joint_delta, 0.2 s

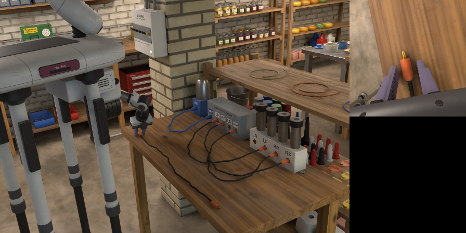R joints -89 100 115 134 -59 -80 -127, 553 246 15, 9 42 -90, 97 -24 -2, 33. Torso joints 644. Base. Camera -483 -1316 858, 59 71 -38, 75 -66 -6

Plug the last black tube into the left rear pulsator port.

R502498503497501500501467 B500500500
